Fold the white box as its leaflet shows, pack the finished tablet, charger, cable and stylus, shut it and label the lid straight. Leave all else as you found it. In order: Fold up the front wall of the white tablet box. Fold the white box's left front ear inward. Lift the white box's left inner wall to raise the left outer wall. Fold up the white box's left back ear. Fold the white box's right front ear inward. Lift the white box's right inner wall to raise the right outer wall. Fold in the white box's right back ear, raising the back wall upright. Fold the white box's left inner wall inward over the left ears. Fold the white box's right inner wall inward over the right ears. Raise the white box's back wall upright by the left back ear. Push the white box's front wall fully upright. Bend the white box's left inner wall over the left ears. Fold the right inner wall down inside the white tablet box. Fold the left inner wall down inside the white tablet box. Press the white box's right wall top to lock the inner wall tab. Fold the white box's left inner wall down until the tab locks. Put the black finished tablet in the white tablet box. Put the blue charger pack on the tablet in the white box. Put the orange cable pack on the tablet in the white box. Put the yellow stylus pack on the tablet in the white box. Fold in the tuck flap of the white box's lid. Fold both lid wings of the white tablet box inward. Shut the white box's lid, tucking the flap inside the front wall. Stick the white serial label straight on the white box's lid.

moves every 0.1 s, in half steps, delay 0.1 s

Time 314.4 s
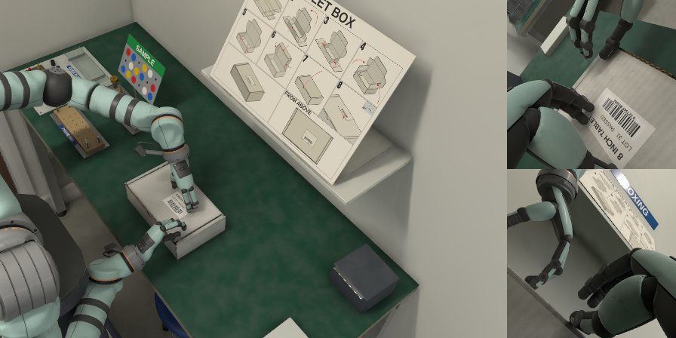C550 R473783435571547553537412528014t513526605i518553606m504553605e425771333 L472785462496600507442492581066t513501605i518418605m503426605e394729498

R500500498500498502500t501483501i500502499m500502500 L500502498i500501500m500491501
R504486489492492509500t501477500i500508499m500508500 L498482500i500503501m500490501
R507470477483484515500t501470498i500513499m500513500 L491460504i500504501m500490500
R511462468480480516500t499465495i500517500m500516500 L468452526502496500500m500499499
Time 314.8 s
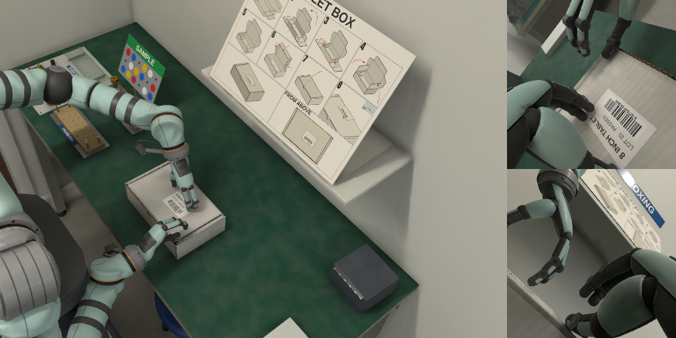C550 R473782435568550554539413531021t515522605i518555605m504556605e425770330 L472784463495600507442492581069t513501605i518418605m503419606e394728499

R514464462480480516500t498471494m500512500 L441460549500494500500m500503499
R518468461480480516500t498490498 L426472560498494500500m500504500
R520474461480478516500t499511502 L421480565498492500500m500503500
R522478462480478518500t499516503 L421486567498492500500
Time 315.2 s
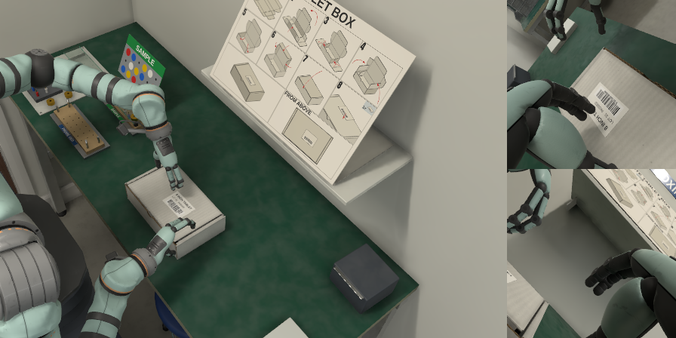C550 R477775426550568554543427552069t513490602i518571605m504571605e432765318 L460775474496600507439492579068t513501605i518421605m503420605e382724509

R525480460480480518500t500513502 L423486568498492502500
R525480460480480518500 L423486568500490502500
R522480462480482516500t500503500 L425486564500490500500
R517486469483486513500 L440488551498494500500
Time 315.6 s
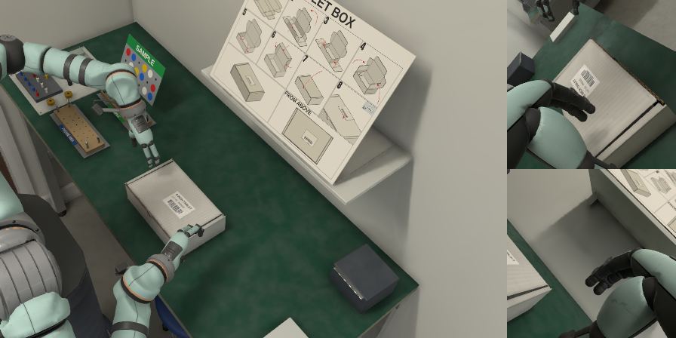C550 R481772418534580550543440568054t513505604i518572605m504572605e454750306 L445773487496600506434493575067t513501605i518421606m503421605e362721517

R512490480488490510500t500501500 L458492534498496502500
R506492489 L478496518500498502500
hold
hold
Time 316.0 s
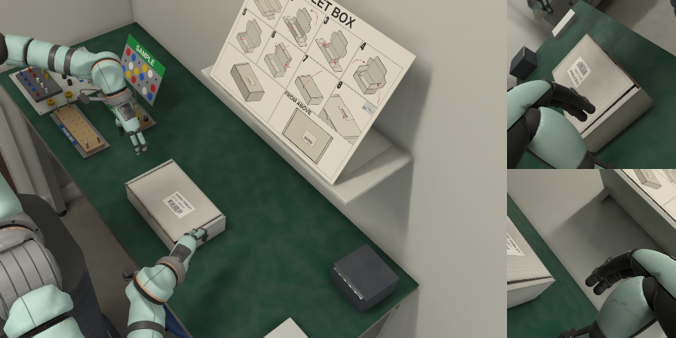C550 R484770413524586544541450576053t513506604i518572605m504572605e465737302 L435771495496600505431493572067t513501605i518421606m503421605e352718519

hold
R498498500
hold
R496498501
hold
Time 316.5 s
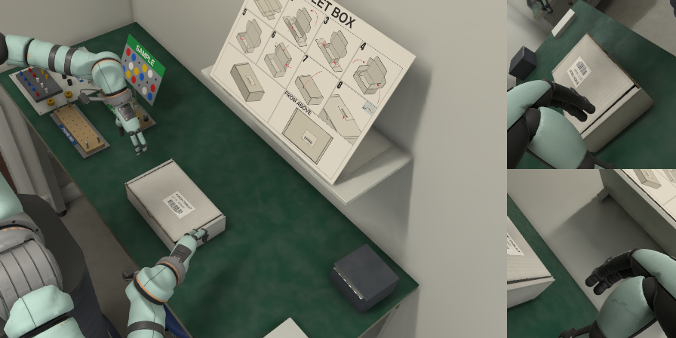C550 R484770413524586544541450576053t513506604i518572605m504572605e465737302 L436771495495600505431493572067t513501605i518421606m503421605e352718519

R498498500
hold
hold
hold
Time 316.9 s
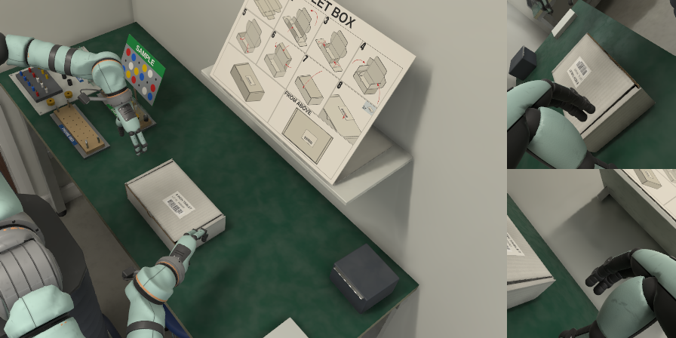C550 R484770413524586544541450576053t513506604i518572605m504572605e465737302 L436771495495600505431493572067t513501605i518421606m503421605e352718519

hold
hold
hold
hold
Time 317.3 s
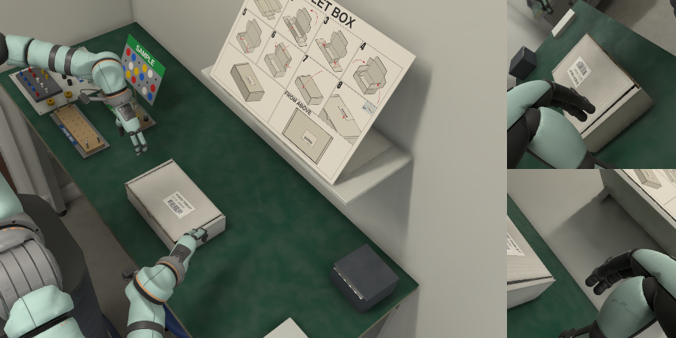C550 R484770413524586544541450576053t513506604i518572605m504572605e465737302 L436771495495600505431493572067t513501605i518421606m503421605e352718519

done
